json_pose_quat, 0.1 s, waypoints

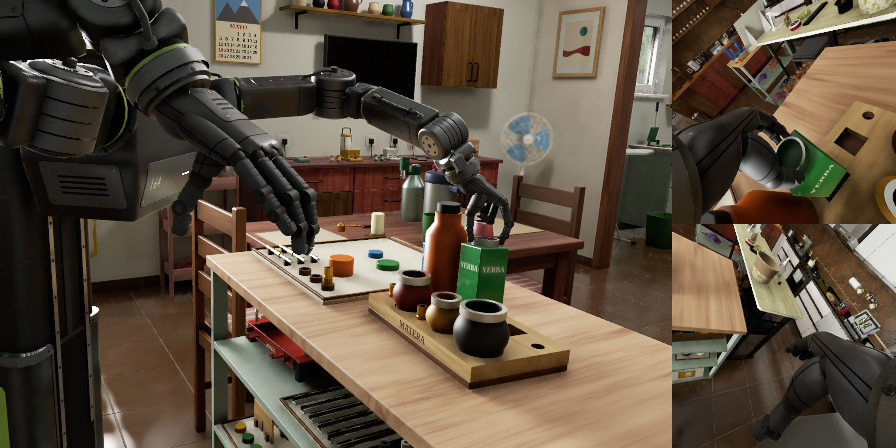R 355 -424 313, 2 1 -100, 98 -18 1, 81, tips 13 -17 100, 18 92 103, 3 95 102, -10 96 99, -24 93 82. L 639 203 181, -3 -12 -99, -97 -24 6, 42, tips 13 -11 105, 20 -66 105, 5 -66 105, -9 -35 47, -19 -35 42. Base. Camera 479 -873 426, -11 97 -21, 99 12 4
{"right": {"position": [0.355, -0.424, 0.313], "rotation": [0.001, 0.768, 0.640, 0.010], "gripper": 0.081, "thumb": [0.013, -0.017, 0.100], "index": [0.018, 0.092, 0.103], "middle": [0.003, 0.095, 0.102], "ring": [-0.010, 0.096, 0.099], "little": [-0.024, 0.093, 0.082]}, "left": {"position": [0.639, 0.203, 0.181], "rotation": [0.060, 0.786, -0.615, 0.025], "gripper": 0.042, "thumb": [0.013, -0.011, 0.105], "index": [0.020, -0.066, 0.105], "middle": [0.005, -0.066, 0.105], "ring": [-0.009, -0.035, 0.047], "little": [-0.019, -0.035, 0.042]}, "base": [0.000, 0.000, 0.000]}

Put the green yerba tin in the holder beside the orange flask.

{"right": {"position": [0.355, -0.423, 0.313], "rotation": [0.002, 0.768, 0.640, 0.010], "gripper": 0.080, "thumb": [0.013, -0.017, 0.099], "index": [0.018, 0.095, 0.100], "middle": [0.003, 0.096, 0.102], "ring": [-0.010, 0.095, 0.099]}, "left": {"position": [0.633, 0.200, 0.178], "rotation": [0.060, 0.777, -0.626, 0.030], "gripper": 0.028, "thumb": [0.014, -0.032, 0.102], "index": [0.019, -0.055, 0.103], "middle": [0.005, -0.056, 0.103], "ring": [-0.008, -0.035, 0.047], "little": [-0.018, -0.035, 0.042]}}
